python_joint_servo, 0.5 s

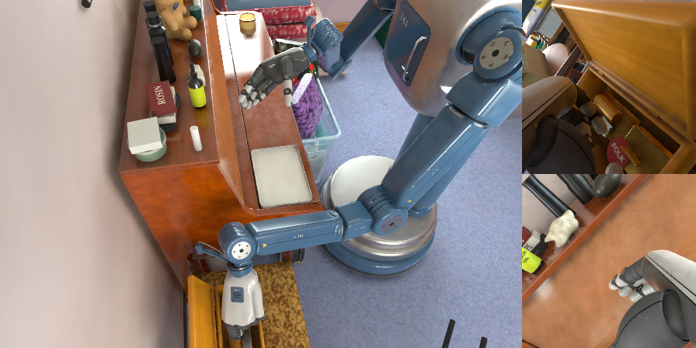R joints 14 21 -37 144 1 -83 119, 583 12 974, 44 82 -36, 78 -55 -31, 136, tips 21 -16 175, 30 148 177, 6 149 178, -18 150 173, -40 147 146. L joints 25 12 6 77 -22 -98 57, 725 519 624, -20 -8 -98, -25 -96 13, 29, tips 23 -31 155, 23 -101 156, 9 -63 100, -14 -57 88, -31 -56 80. Torso joints 319. Camera 717 801 1652, -9 -60 -80, -99 16 0
right.servo_j([0.238, 0.367, -0.642, 2.511, 0.023, -1.450, 2.086])
right.gripper.move(0.136)
right.move_thumb(0.021, -0.016, 0.175)
right.move_index(0.030, 0.148, 0.177)
right.move_middle(0.006, 0.149, 0.178)
right.move_ring(-0.018, 0.150, 0.173)
right.move_little(-0.040, 0.147, 0.146)
left.servo_j([0.439, 0.214, 0.098, 1.348, -0.389, -1.705, 0.999])
left.gripper.move(0.029)
left.move_thumb(0.023, -0.031, 0.155)
left.move_index(0.023, -0.101, 0.156)
left.move_middle(0.009, -0.063, 0.100)
left.move_ring(-0.014, -0.057, 0.088)
left.move_little(-0.031, -0.056, 0.080)
torso.move(0.319)

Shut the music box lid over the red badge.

right.move_thumb(0.021, -0.015, 0.175)
left.servo_j([0.354, 0.265, 0.098, 1.598, -0.318, -1.677, 0.910])
left.gripper.move(0.043)
left.move_thumb(0.022, -0.021, 0.175)
left.move_index(0.021, -0.112, 0.176)
left.move_middle(0.009, -0.062, 0.106)
left.move_ring(-0.014, -0.057, 0.094)
left.move_little(-0.030, -0.055, 0.085)
